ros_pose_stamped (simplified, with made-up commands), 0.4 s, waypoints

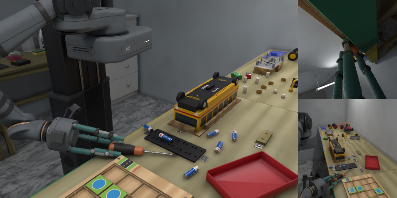R 233 -215 28, 91 37 -16, -16 -5 -99, 38. Base. Camera 594 -700 461, -42 80 -42, 88 47 0
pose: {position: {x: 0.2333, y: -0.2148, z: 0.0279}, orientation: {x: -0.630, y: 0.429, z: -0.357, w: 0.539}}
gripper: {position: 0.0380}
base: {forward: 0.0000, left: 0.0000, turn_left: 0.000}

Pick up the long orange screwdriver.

pose: {position: {x: 0.2351, y: -0.2139, z: 0.0308}, orientation: {x: -0.631, y: 0.428, z: -0.356, w: 0.540}}
gripper: {position: 0.0007}
base: {forward: 0.0000, left: -0.0001, turn_left: 0.000}
